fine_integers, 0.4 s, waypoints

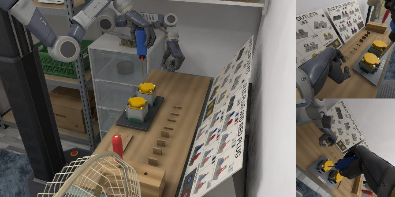R 438 120 297, 4 -20 -98, 98 20 0, 38, tips 16 20 125, 20 72 125, 4 74 125, -13 75 122, -28 67 109. L 522 207 143, -27 -42 -87, -84 54 0, 6, tips 18 -32 107, 18 -62 108, 6 -44 74, -10 -40 66, -22 -39 59. Base. Camera 817 -887 743, -28 78 -55, 95 33 -1
43775,12024,29675,18785,23035,-1995,3783,1594,1991,12467,2023,7162,12548,392,7387,12542,-1262,7471,12161,-2775,6742,10897,52178,20686,14297,12754,-23345,3397,642,1766,-3167,10668,1797,-6234,10789,619,-4385,7397,-994,-4044,6625,-2171,-3937,5912,0,0,0

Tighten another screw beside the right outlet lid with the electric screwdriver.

44036,13469,27417,20935,21260,-2276,2277,1311,4189,11966,2023,6170,12347,338,6554,12352,-1232,7142,12126,-2766,6739,10899,52177,20698,14286,12756,-23348,3390,636,1759,-3172,10675,1796,-6216,10777,615,-4396,7419,-995,-4047,6639,-2167,-3942,5874,1,11,2
